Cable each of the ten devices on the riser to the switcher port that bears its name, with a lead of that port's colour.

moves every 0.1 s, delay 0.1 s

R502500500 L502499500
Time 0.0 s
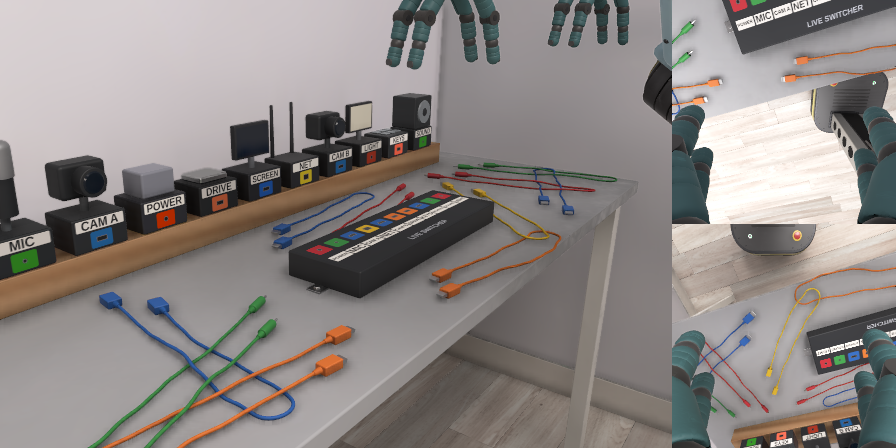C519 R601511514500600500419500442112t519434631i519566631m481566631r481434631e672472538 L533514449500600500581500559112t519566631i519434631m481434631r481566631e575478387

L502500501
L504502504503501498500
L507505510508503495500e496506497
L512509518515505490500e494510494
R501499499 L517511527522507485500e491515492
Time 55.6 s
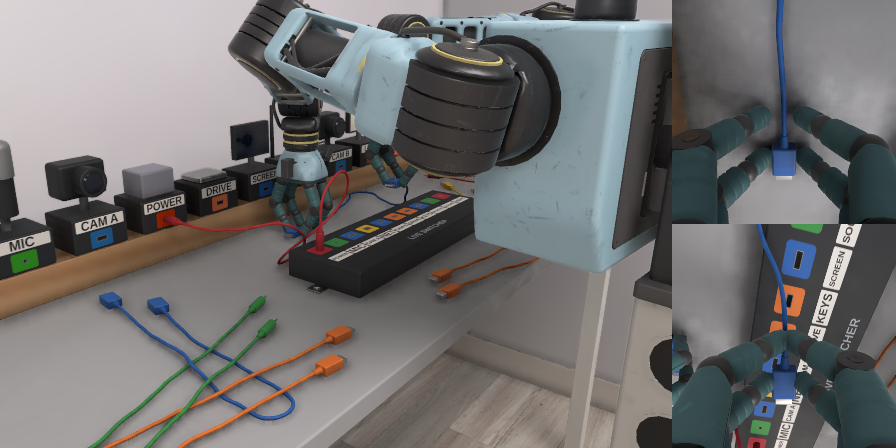C519 R526566504500600500591500458000t519497630i519506632m481515631r481486631e595512536 L485590512500600499585500447013t519513631i519484631m481483631r481517631e484511439

Lt500495500i500505500m500499500
Lt500495500i500505500
L500498499t500495500i500505500
L500492499t500495500i500505500
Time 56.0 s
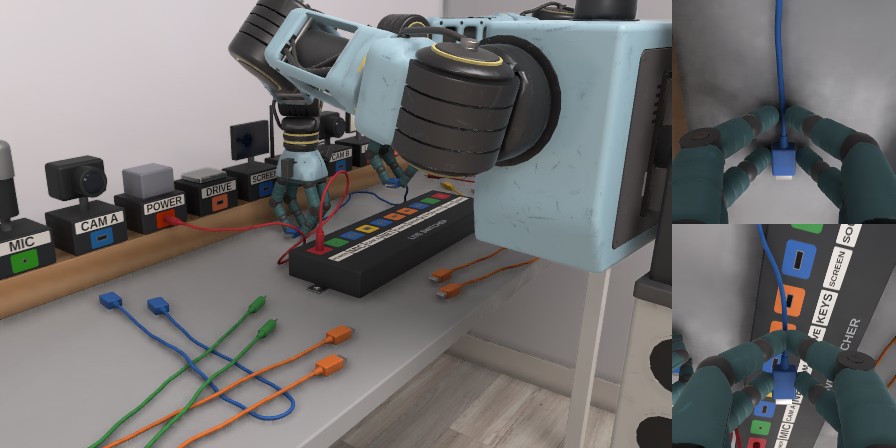C519 R526566504500600500591500458000t519497630i519506632m481515631r481486631e595512536 L485590512500600499585500447002t519507631i519489631m481482631r481517631e484511439

L500482499t500495500i500505500
L500472498t500494500i500506500
L500466498t500494499i500507499
L501466498t500495498i500505498m500503499r500497499
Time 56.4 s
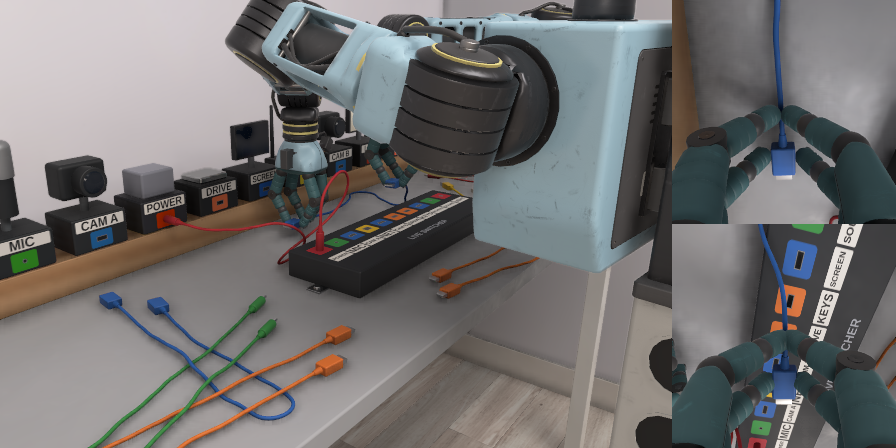C519 R526566504500600500591500458000t519497630i519506632m481515631r481486631e595512536 L485584512500600500585500447000t519505633i519490633m481482631r481517631e483507438

L500475499t500482490i500525486m500523490r500477490
L500486499t500471480i500541469m500539476r500461475
Lt500464470i500549453m500547462r500453461
Lt500464471i500548454r500454462
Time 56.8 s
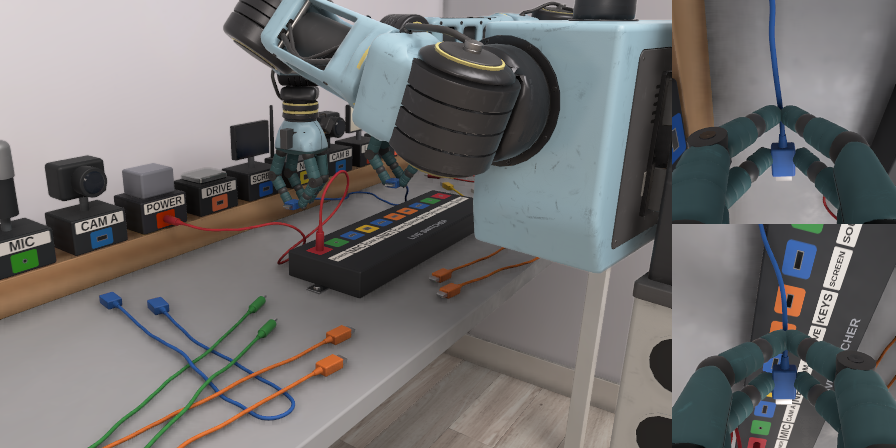C519 R526566504500600500591500458000t519497630i519506632m481515631r481486631e595512536 L485578512500600499585500447000t518504632i519491632m481485631r481514631e483505437

Lt500466473i500547455
hold
R500498499 L500496499
R500489499 L500482499500501500500
R500478499500499501500 L500463499500502500500e505483496
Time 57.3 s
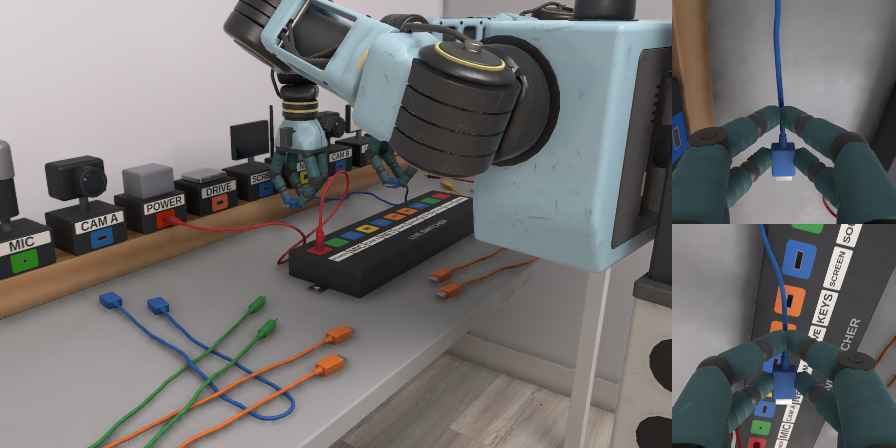C519 R526566504500600500591500458000t519497630i519506632m481515631r481486631e595512536 L485577512500600499585500447000t518503631i519492632m481485631r481514631e484504437

R501463498500496504500 L500442498500506500500
R501451499501492507500e510481498 L501426497500510500500
R500443498502488510500 L500418493500514500500
R498440498503485512500 L499416486500517500500
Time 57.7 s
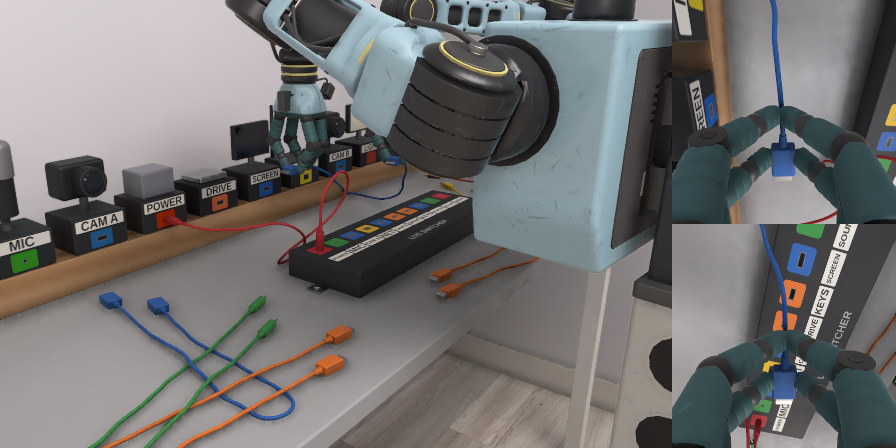C519 R526552504494600501593506464000t519497630i519506632m481515631r481486631e598507535 L485557511500600500580500440000t518503631i519492632m481485631r481514631e485496435

R496439498503483514500 L496419474500520499500e500468479
R492440498504481515500 L493424462499522499500e494467469
R488440497505481516500 L491432449499522499500
R484441497506481516500 L488439438499522499500
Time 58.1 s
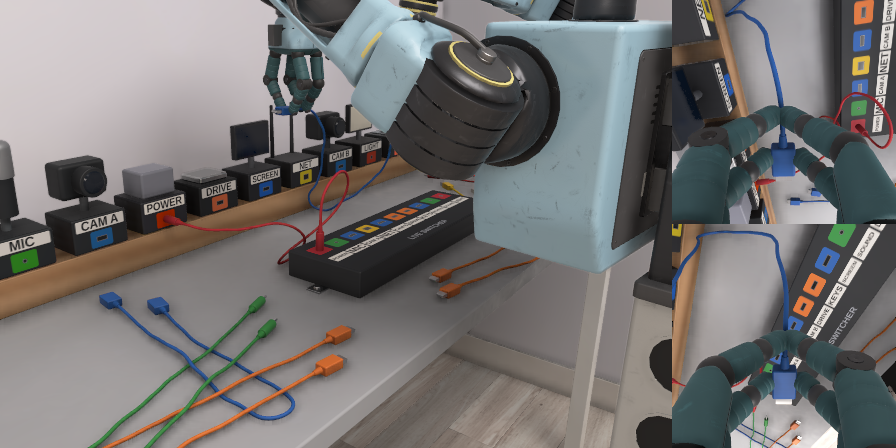C519 R523534504478598502596522483000t519497630i519506632m481515631r481486631e601502534 L483532502500600500565500424000t518503631i519492632m481485631r481514631e484485426

R480443496506482515500e495482493 L487445431499520499500
R476445496506484513500 L486450428499519499500
R475450496505488510500 L487454431499514500500e485485443
R477457497504492507500 L489460437499510500500e490489450
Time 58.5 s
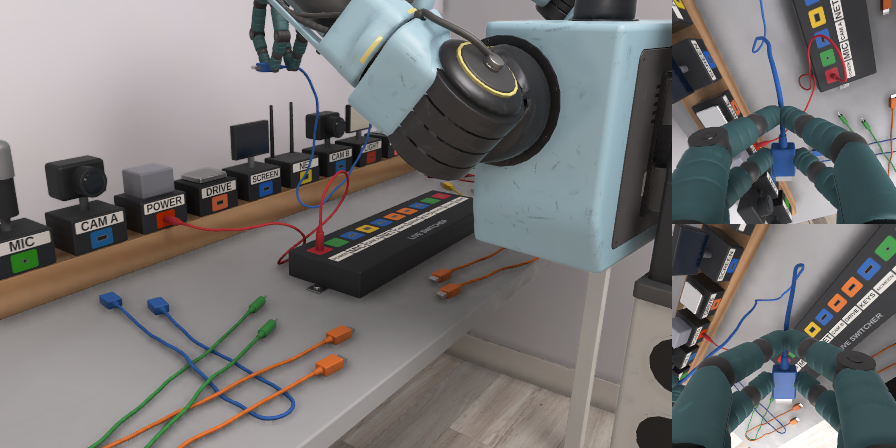C519 R517518503465594502594535500000t519497630i519506632m481515631r481486631e600498533 L479517484501600500550500413000t518503631i519492632m481485631r481514631e478479411

R484471498 L493472455499506500500
R492484499
L499494490
hold
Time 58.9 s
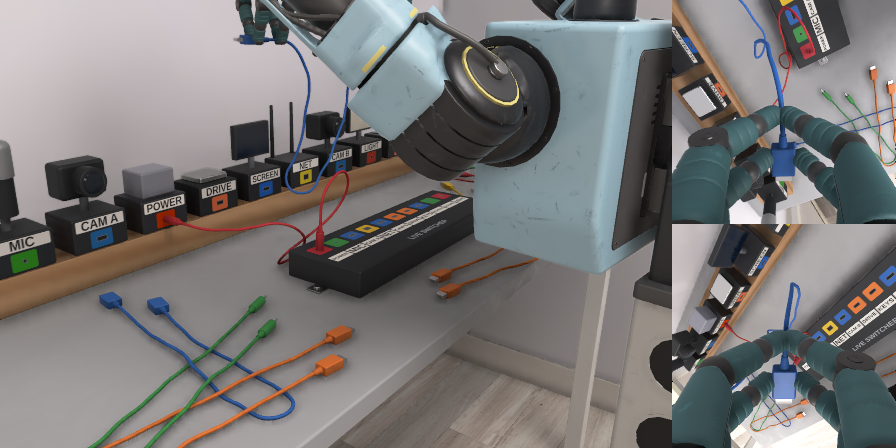C519 R512509503461592503592539506000t519497630i519506632m481515631r481486631e595493530 L477509470501600500544500410000t519503631i519492632m481485631r481514631e476477398

hold
hold
hold
hold
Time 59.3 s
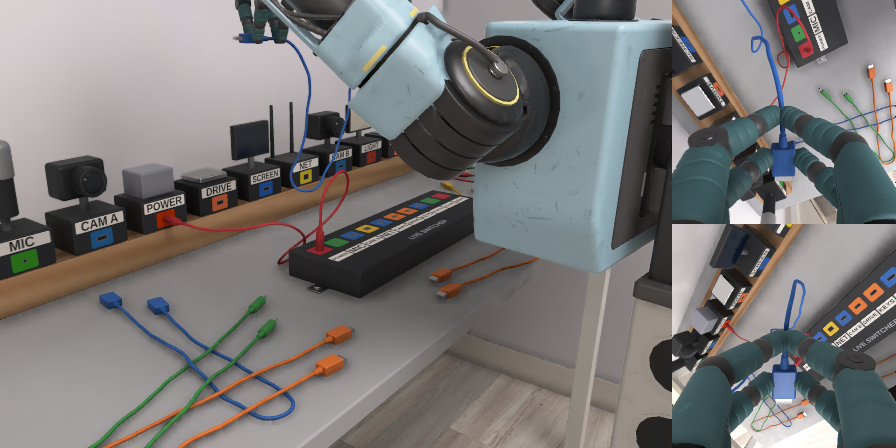C519 R512509503461592503592539506000t519497630i519506632m481515631r481486631e595493530 L477509470501600499544499410000t518503631i519491632m481485631r481514631e476477397

B499500497
B496502487
B491503473
B486505458
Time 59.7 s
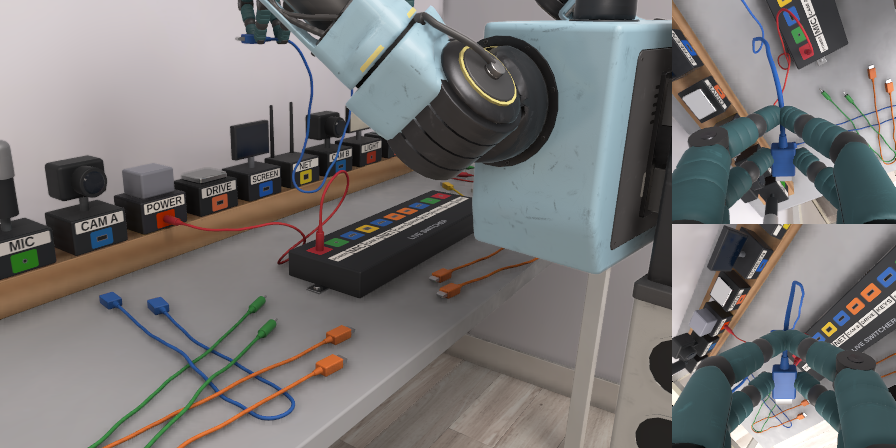C519 R515509504461592504592539502000t519497630i519506632m481515631r481486631e600493528 L479509473501600499540499408000t518503631i519491632m481485631r481514631e476477400

B481506446
B478508436
B476509429
B475510425
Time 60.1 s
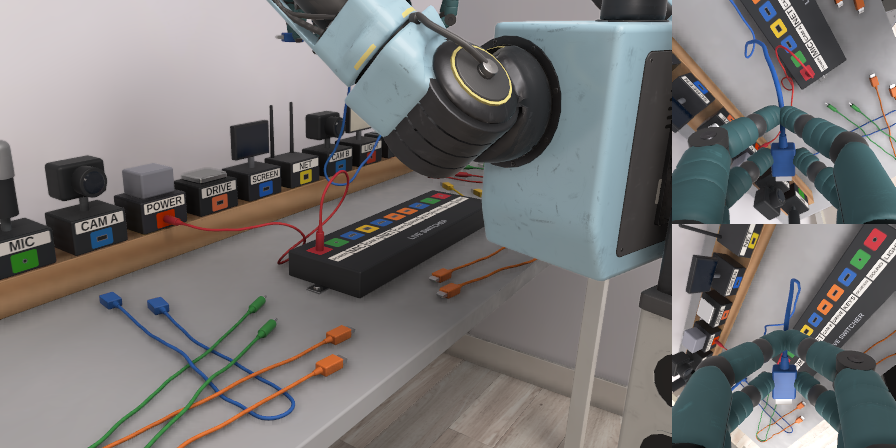C519 R533509505462592510591539489000t519497630i519506632m481515631r481486631e617493518 L493509479501600499526499403000t518503631i519491632m481485631r481514631e477477407

R499500499 B475510423
B475509425
B476508429
B479508436
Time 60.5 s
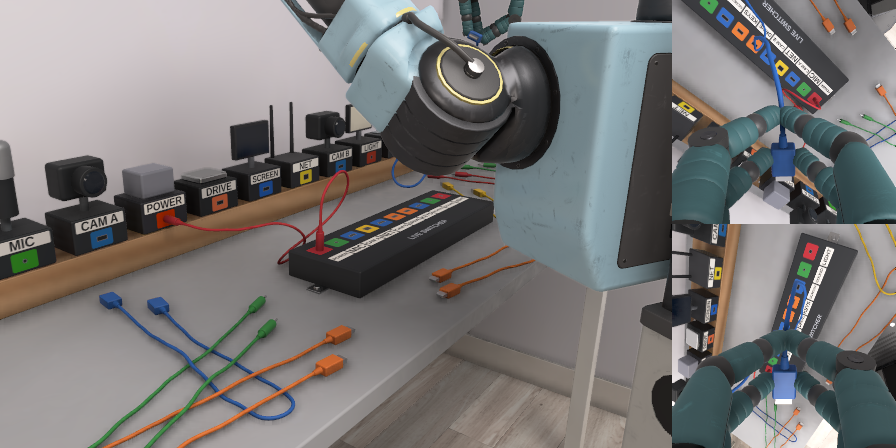C519 R558509503465592518587539469000t519497630i519506632m481515631r481486631e642493498 L513509487500600499504499400000t518503631i519491632m481485631r481514631e482477419

B482507446
B486505458
B491503472
B496501487
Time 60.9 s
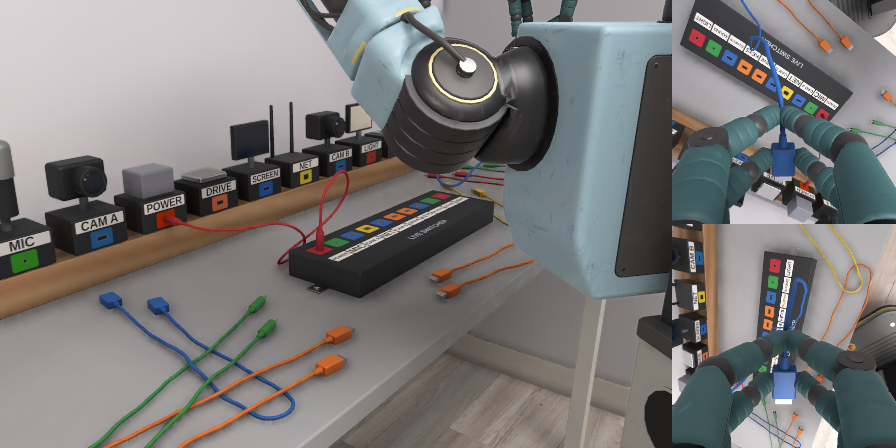C519 R574509498468592523581539457000t519497630i519506632m481515631r481486631e658493479 L527509489500600499490499401000t518503631i519491632m481485631r481514631e488477427

hold
hold
hold
hold
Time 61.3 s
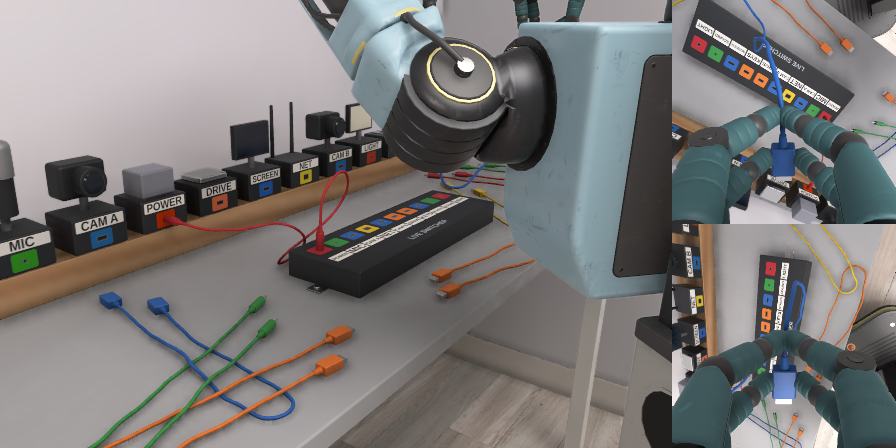C519 R575509498469592523581539456000t519497630i519506632m481515631r481486631e660493476 L528509489500600499489499401000t518503631i519491632m481485631r481514631e488477428

hold
hold
R498501501 L498500500
R485504507 L489503505
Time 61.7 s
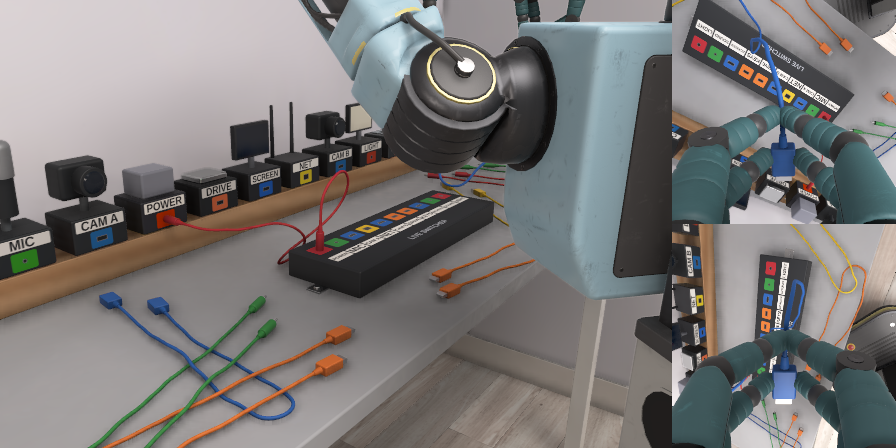C519 R575509498468592524581539456000t519497630i519506632m481515631r481486631e660493476 L528509489500600499489499401000t518503631i519491632m481485631r481514631e488477428

R470509515 L477506510
R452514523 L461511517
R439520530 L448515523
R434528532e441506509 L441517526e489515506
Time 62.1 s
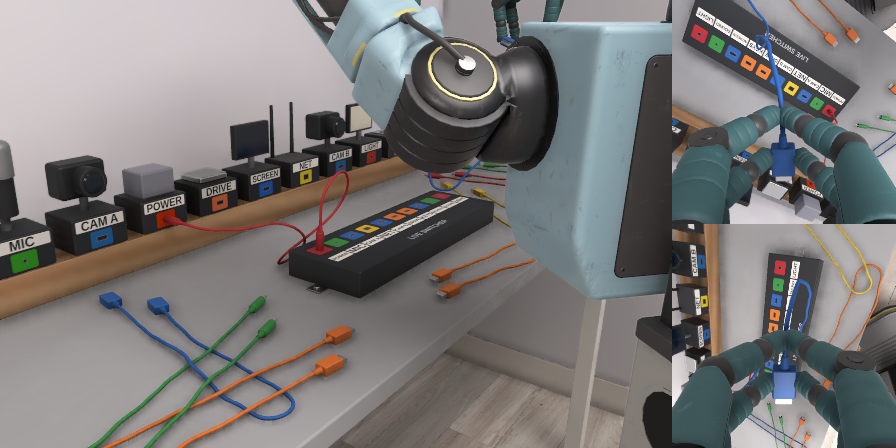C519 R566512503469592523581539456000t519497630i519506632m481515631r481486631e653493478 L521511493500600499488499401000t518503631i519491632m481485631r481514631e487478429

R436536531502499501500e444510507 L439519527e492515507
R448540525507494503500 L440523526
R463542518514488506500 L444530525
R476544512524479510500 L451539522500503501500
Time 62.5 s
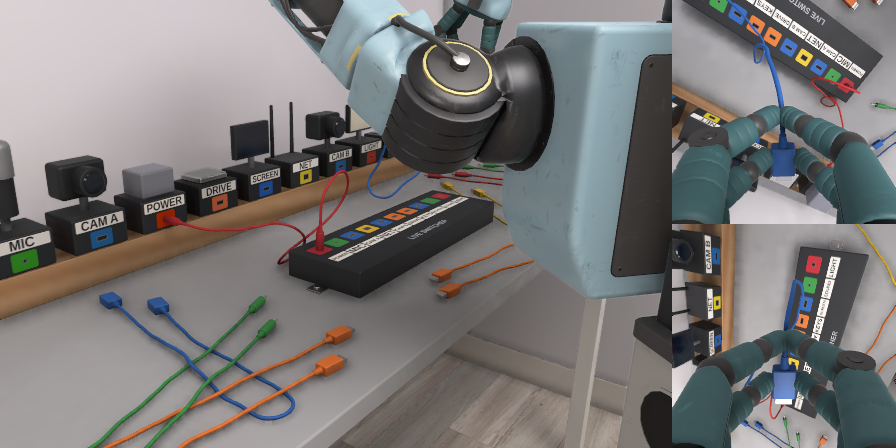C519 R547522513468591524582540459000t519497630i519506632m481515631r481486631e636496481 L502517501501600498489499401000t518503631i519491632m481485631r481514631e483483431

R485546508534472513500 L458548519500507501500
R491547504542467513500 L468557514501513501500e487525506
R495546501547466512500 L477563510501518500500e486526504
R497544498551468510500e541528501 L484567506500522500500e487526503
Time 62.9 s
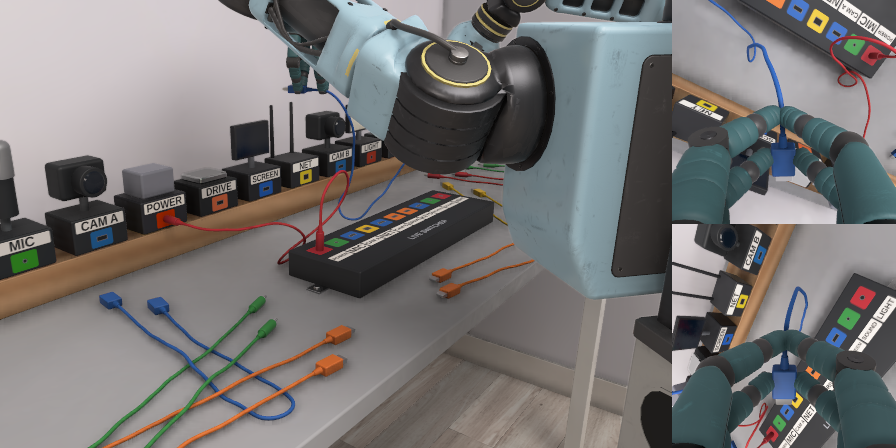C519 R541537517449575542582557499000t519497630i519506632m481515631r481486631e643505484 L489533508501600498480498402000t518503631i519491632m481485631r481514631e480491433

R498544496554471508500e532523499 L489568505500525499500e489527504
R498545494556475506500e521528500 L490569504500526499500
R498547493557478504500 L491569504500525499500
R497549493557483503500 L491564505500522499500
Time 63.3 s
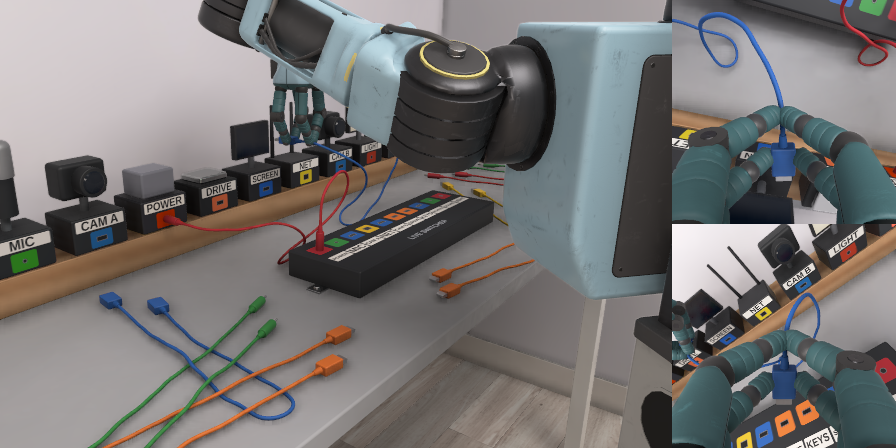C519 R540549518430540559571546554000t519497630i519506632m481515631r481486631e653513484 L485554509501600497455498410000t518503631i519491632m481485631r481514631e476499434

R497550494556488502500 L492556505500518499500
R499546494548493502500 L494544504501513499500
R500539494537497502500 L495532503501509500500
R501525494523498502500 L497519501
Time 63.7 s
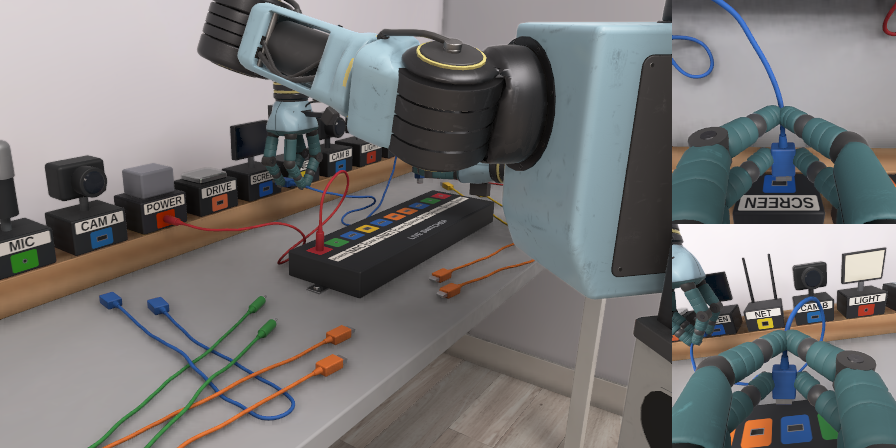C519 R538565518421501562562505579000t519497630i519506632m481515631r481486631e653538483 L482573511502600497438499421000t518503631i519491632m481485631r481514631e475508437

R501514496
hold
R501501499502500500500
hold
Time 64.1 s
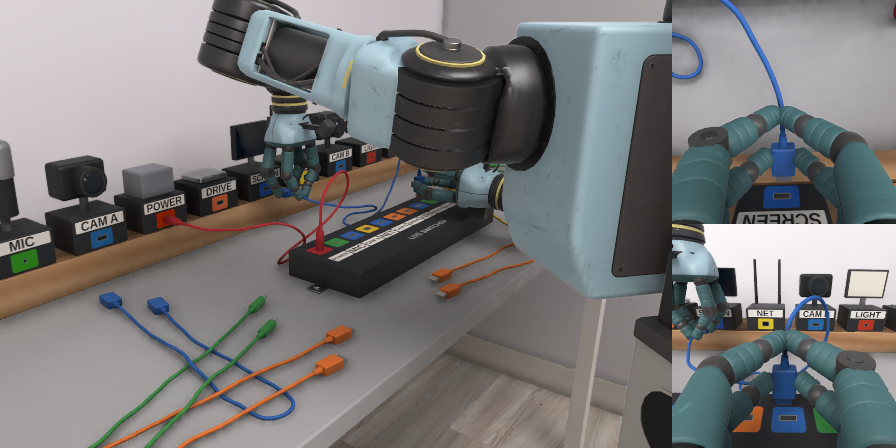C519 R538568517421494561561498579000t519497630i519506632m481515631r481486631e652542482 L481575512502600497437499423000t518503631i519491632m481485631r481514631e475510437

L501499499
hold
hold
L502499499
R502499499 L503499499
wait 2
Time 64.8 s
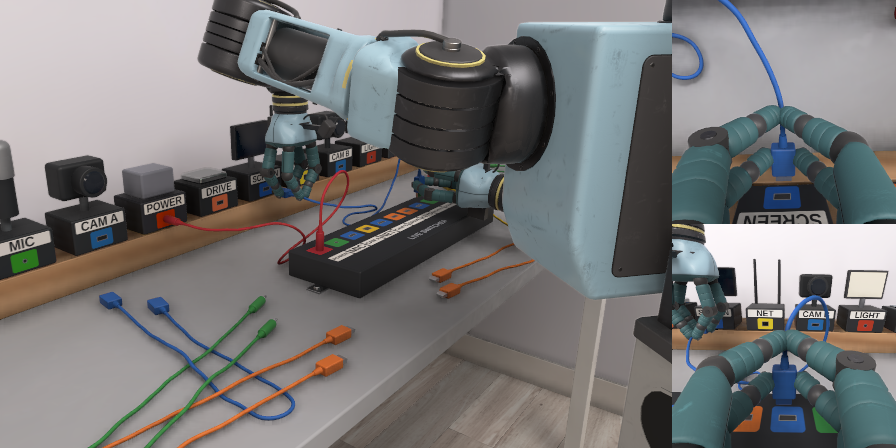C519 R538568517421494561561497579000t519497630i519506632m481515631r481486631e652542482 L481575512502600497437499423000t518503631i519491632m481485631r481514631e475510437

hold
hold
hold
Lt500468474
hold
